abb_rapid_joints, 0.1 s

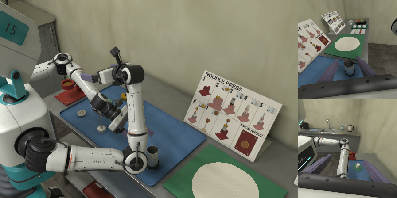R joints 70 30 -16 106 -69 91 -9, 394 -51 1245, 0 92 -40, 100 -2 -6, 128. L joints 93 1 -101 93 -136 36 61, 477 -258 971, 41 -73 -54, -87 -50 1, 74. Torso joints 331. Base. Camera -94 -976 1880, 50 62 -60, 78 -63 0
T_ROB_R: MoveAbsJ [69.6,30.0,-16.3,106.4,-68.9,90.9,-9.1], vmax, fine, tool0;
T_ROB_R: g_MoveTo 128.0;
T_ROB_L: MoveAbsJ [93.1,0.7,-100.9,93.3,-135.5,36.2,60.7], vmax, fine, tool0;
T_ROB_L: g_MoveTo 73.9;
Set_torso [330.8];
Set_base [0.0,0.0,0.0];

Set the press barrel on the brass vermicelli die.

T_ROB_R: MoveAbsJ [69.1,30.1,-16.2,106.8,-69.0,90.8,-9.3], vmax, fine, tool0;
T_ROB_L: MoveAbsJ [90.6,-0.8,-101.6,90.2,-136.9,33.7,59.0], vmax, fine, tool0;
Set_torso [333.1];
Set_base [-0.1,0.0,0.0];
